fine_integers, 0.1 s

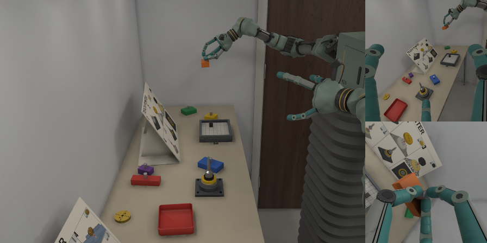R 568 -536 402, 82 1 -57, 29 -86 41, 11, tips 0 -16 145, 9 4 144, -13 7 145. L 381 205 458, 49 -87 -10, -83 -50 27, 142, tips 0 82 147, 71 -41 147, -71 -41 147. Base. Camera 749 1150 799, -3 -91 -40, -100 5 -5
56754,-53644,40197,25042,6826,13173,1053,0,-1576,14517,871,438,14354,-1262,670,14510,38133,20497,45755,17253,-7122,13216,14210,0,8202,14656,7110,-4105,14652,-7110,-4104,14652,0,0,0

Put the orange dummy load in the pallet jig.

57647,-53416,34255,24970,8040,13581,0,-100,-791,14127,848,390,14387,-562,-230,14010,38155,20440,45751,17247,-7124,13219,14210,0,8202,14656,7110,-4105,14652,-7110,-4105,14652,5,-5,-3
